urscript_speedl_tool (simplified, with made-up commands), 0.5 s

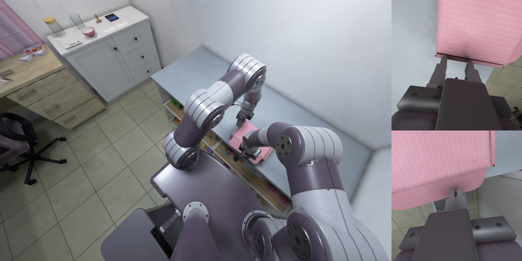R 297 725 203, 26 97 -5, 69 -22 -69, 4. L 284 711 415, 5 100 -4, -68 0 -73, 40. Base. Camera 790, 0 89 45, 100 0 0

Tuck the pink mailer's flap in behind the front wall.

right: speedl(in_tool([-0.009, -0.011, 0.057, 0.00, 0.13, 0.03]), a=5)
right: rq_move(236)
left: speedl(in_tool([0.000, 0.002, -0.001, 0.00, 0.00, 0.00]), a=5)
left: rq_move(145)
set_base([0.000, 0.000, 0.000])
